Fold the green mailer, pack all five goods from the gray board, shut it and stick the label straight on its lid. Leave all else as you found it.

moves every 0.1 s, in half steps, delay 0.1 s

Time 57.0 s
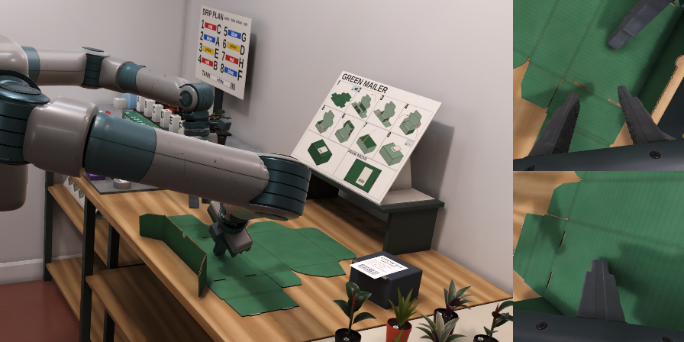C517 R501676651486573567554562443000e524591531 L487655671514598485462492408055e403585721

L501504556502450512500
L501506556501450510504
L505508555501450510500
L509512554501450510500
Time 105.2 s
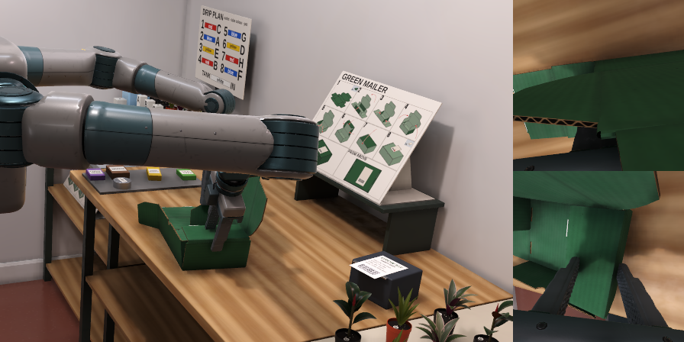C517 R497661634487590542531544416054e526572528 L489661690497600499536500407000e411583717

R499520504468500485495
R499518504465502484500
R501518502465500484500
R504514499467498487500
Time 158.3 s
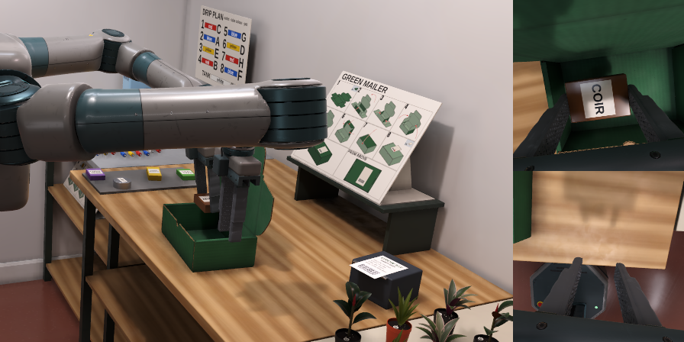C517 R507639587500600500542500409046e523554506 L492653669516598508542500409079e415571716

hold
hold
hold
hold
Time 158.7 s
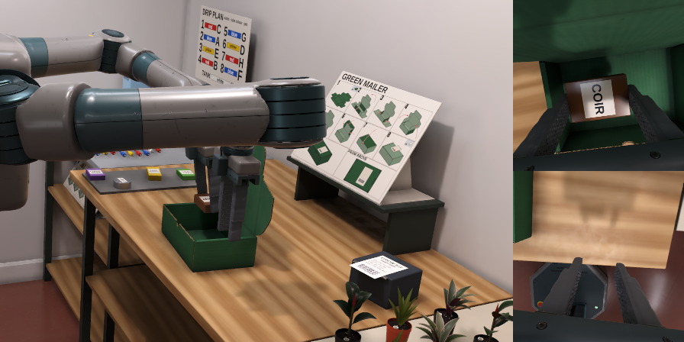C517 R506638587500600500542500409046e523554506 L492653669516598507542500409079e415571715

hold
R496498501 L496498501
hold
hold
hold
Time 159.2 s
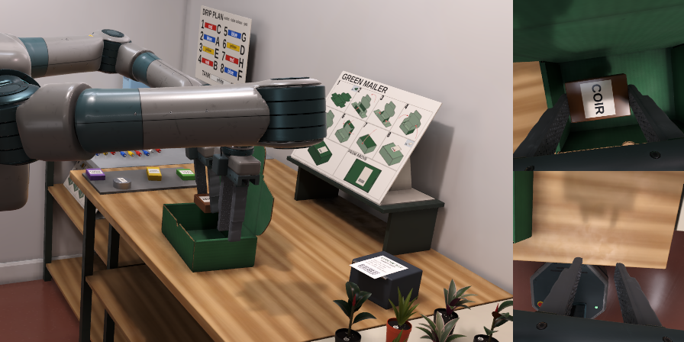C517 R506638588500600500542500409046e523554506 L492653669516598507542500409079e415571715

hold
L497538499
R497498499 L497576497
L497610497
L499614496
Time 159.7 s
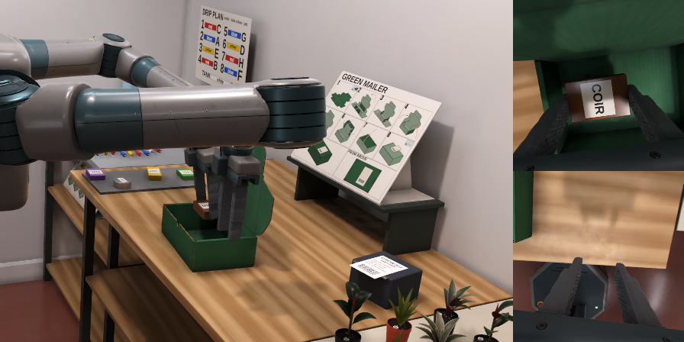C517 R506638588500600500542500409046e523554506 L492660669515599507542500409079e416574715

L497598497
L497572497500500500510e511542488
L497542497500500500508
hold
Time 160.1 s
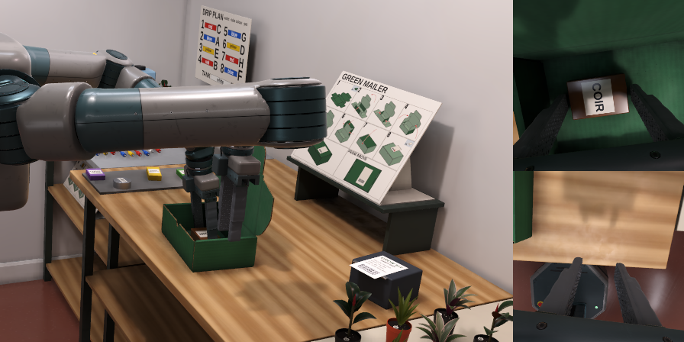C517 R506638588500600500542500409046e523554506 L492675669515599507542500409089e417584714

hold
hold
hold
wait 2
L497458499
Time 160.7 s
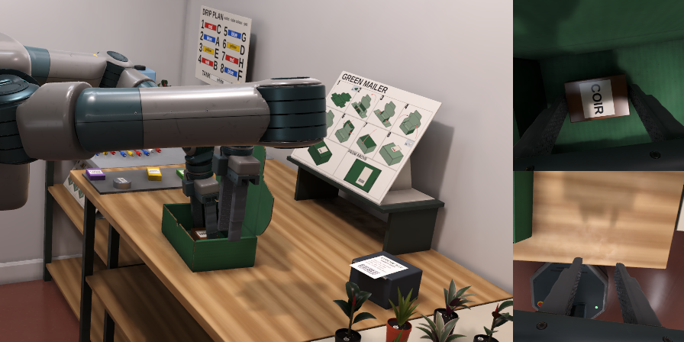C517 R506638588500600500542500409046e523553506 L492677669515599507542500409087e417585713

L499416498
L503374495
L500360494502498499497e500420506
L490366509502496499500e487422511
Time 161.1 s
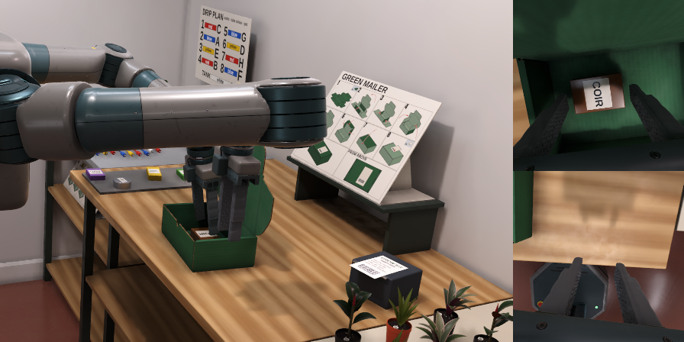C517 R506638588500600500542500409046e523553506 L492665668516599507542500409087e416580714

L475384535502490499494e468428519
L455424569502484499500
L437462600502478499494
L424488618502476499500
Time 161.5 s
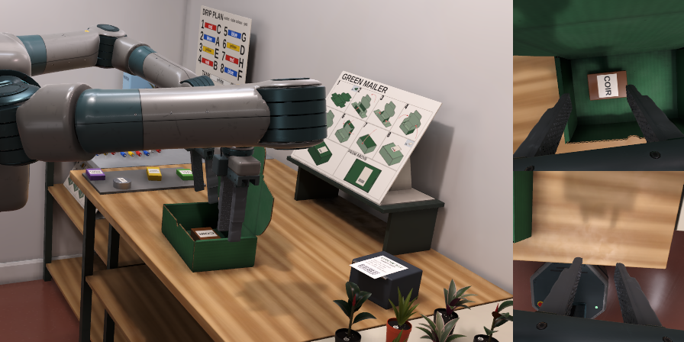C517 R506639587500600500542500409046e523554506 L489648674516598509547501412072e412569717

L419500628502474499494
L419506628502474499500e391504541
L422508630504472499497e392506536
L426510630504468499500e398506530
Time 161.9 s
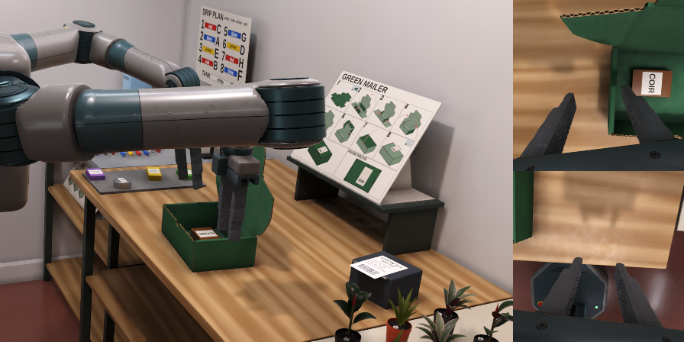C517 R506638588500600500542500409046e523554506 L477648694515598512559501419063e395569725

Re502500506 L429510634506462498500e409506525
L434516636506458498500
L440518636506452498500
L451516635508450498500
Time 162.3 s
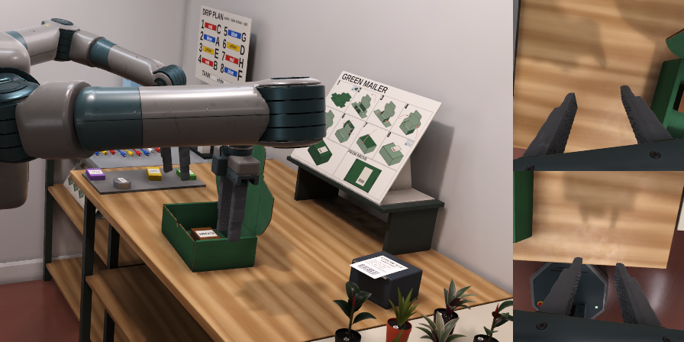C517 R506639588500600500542500409046e524554506 L466650715513598517574502433063e379569729

L454518632508448498500
L455520630508448498500e471512503
L456520627508448498500e478510503
L456520627508448498500e484508501
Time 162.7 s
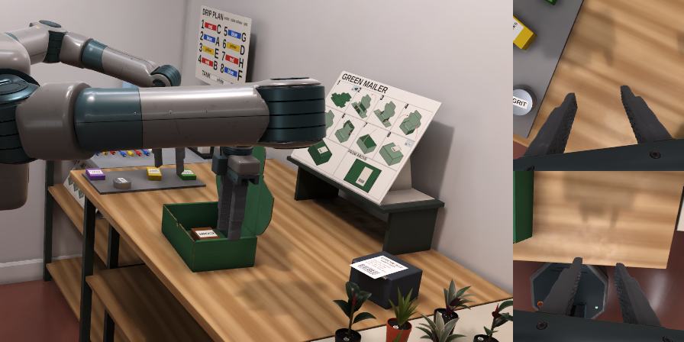C517 R506638588500600500542500409046e523554506 L459653736509597523590502456063e370572731

L456520625508448498500e492510501
L458520625508448498500e496512499
L458518625508448498500e502510499
L458518625508448498500
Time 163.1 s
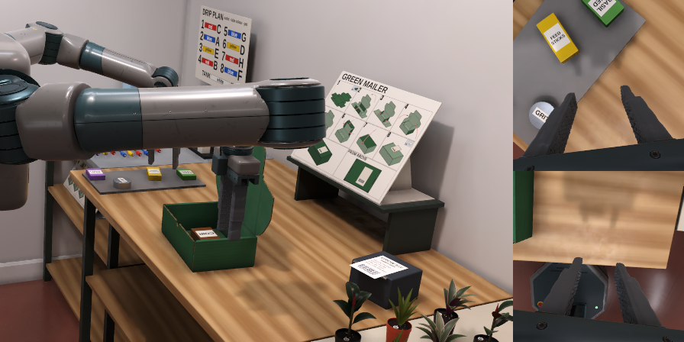C517 R506638588500600500542500409046e523554506 L452657756502596527598503483063e367573731

L456518625508448498500
L456518625510448497500
L458518618510452497500
L470512585508464498500
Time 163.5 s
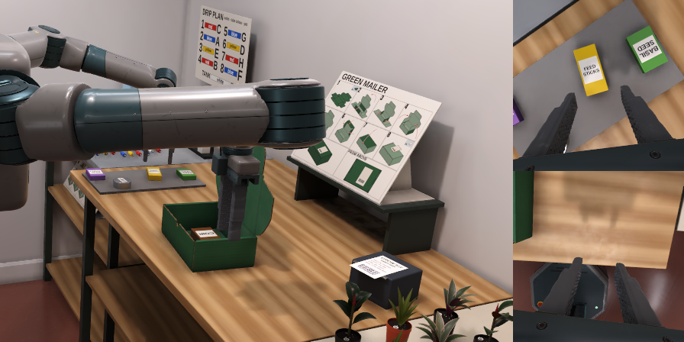C517 R506638588500600500542500409046e523554506 L445661776495595530599502511063e369575731

L483504547
hold
hold
hold
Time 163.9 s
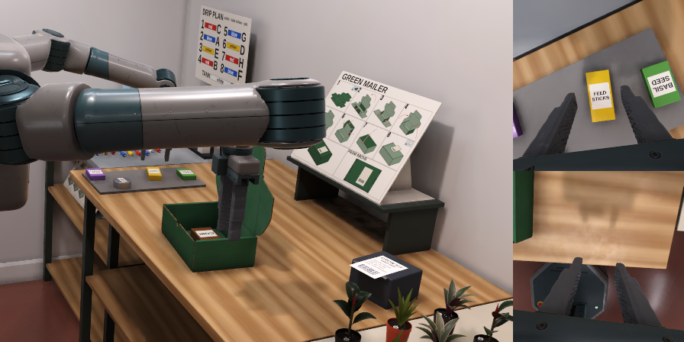C517 R506638588500600500542500409046e523554506 L442662785492595531597500523063e371577730

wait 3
L501496496
hold
hold
L501526496500500500495
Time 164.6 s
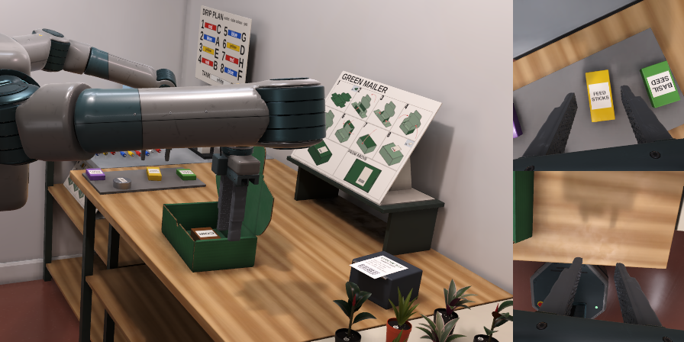C517 R506638588500600500542500409046e523554506 L443662784492594532597500523063e371577730

L501554497e522524495
L501574497e527528493
L499570498
L499548498
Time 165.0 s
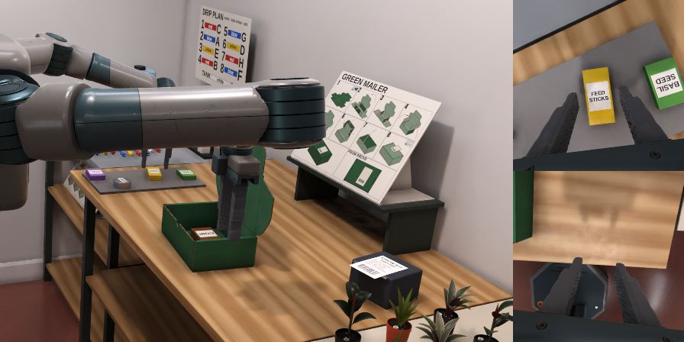C517 R506638588500600500542500409046e523554506 L443670784492595532597501523058e373580730

hold
L499506496
L499498496500500500475
hold
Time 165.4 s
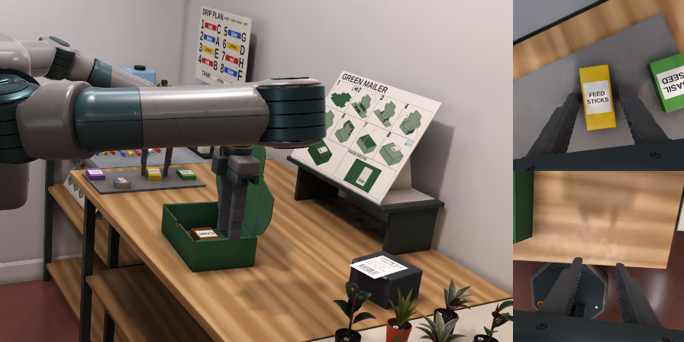C517 R506638588500600500542500409046e523554506 L443675784492594532597500523058e375582730

hold
hold
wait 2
L501454496
L503414489500504500500
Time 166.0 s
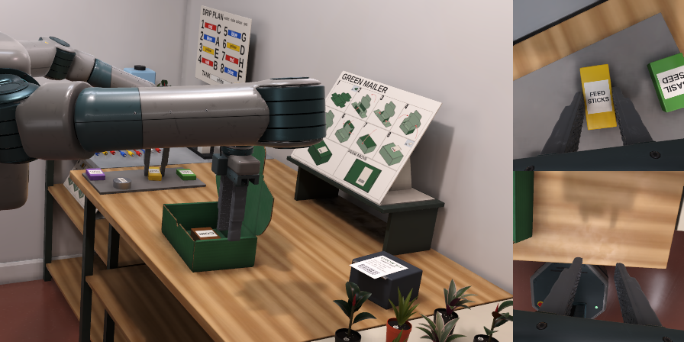C517 R506638588500600500542500409046e523554506 L443675784492595532597501523039e375582730

L511386467499514498500
L516392438500524500500
L526420410500536500500e470462505
L533450391500542500500
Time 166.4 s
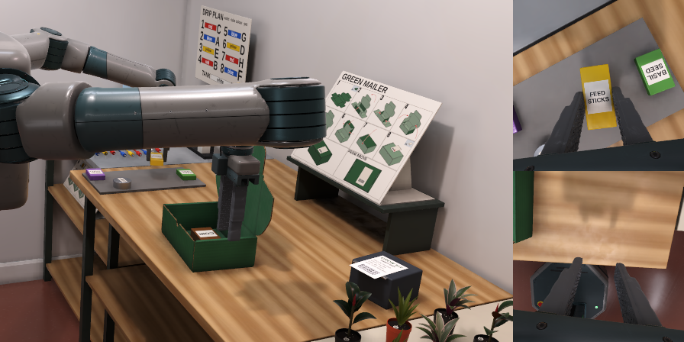C517 R506638588500600500542500409046e523554506 L445660779495595532599500516039e370577731

L538472381500548500500
L538480375498550501500
L538482375498550501500
Re501502502 L537482373498550501500e506490500
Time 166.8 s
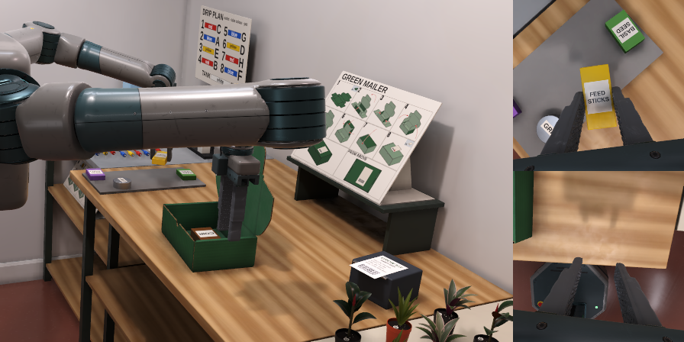C517 R506638588500600500542500409046e523554506 L451655761503594533600500490039e365573731

L537484373498550501500
L539484372498550501500
L539484372498550501500
L539484370500550500500
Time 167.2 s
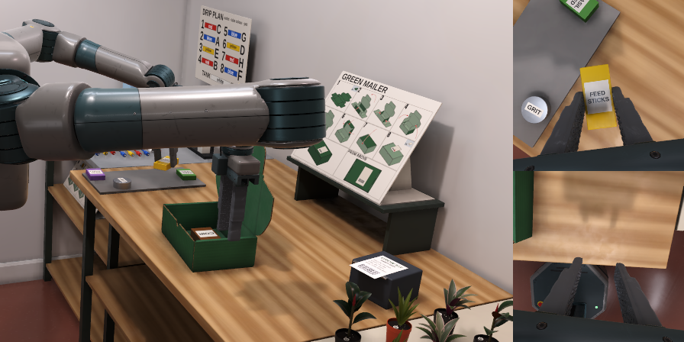C517 R506638588500600500542500409046e523554506 L457652742512594531593500464039e365572731

Re501500502 L539484370500550500500e537492497
L540484368500550500500e545492496
Re501502502 L544486367498548501500e556488493
L549488363498546501500e568494491
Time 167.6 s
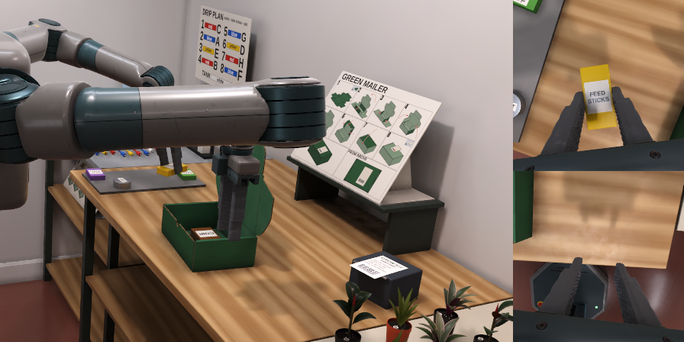C517 R506638588500600500542500409046e523554506 L463650722519594527580501440039e370571731

L553496364498540501500e583496484
L560496366500534500500e598498479
L563502367500528500500e607500474
L567502368500522500500e616504468
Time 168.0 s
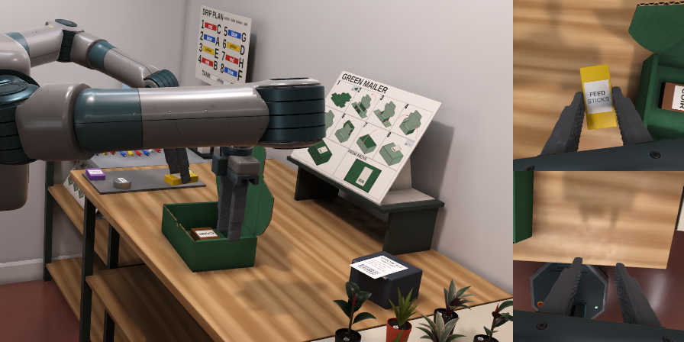C517 R506639588500600500542500409046e523554506 L472650701524595522566501425039e381570729

L568504369498520501500e620508460
L570506371497518499500e620508454
L570506371499518498500e620506447
L570506371499518498500
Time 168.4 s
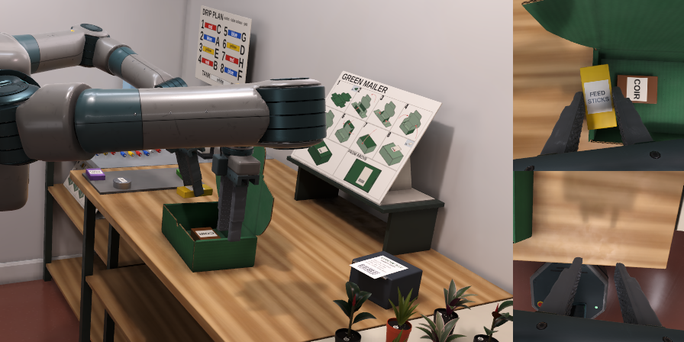C517 R506638588500600500542500409046e523554506 L483650681526595519557501418039e399570723

L568506371500518500500
L568506371500518500500
L568506371500518500500e608514424
L566506378499518498500e600510424
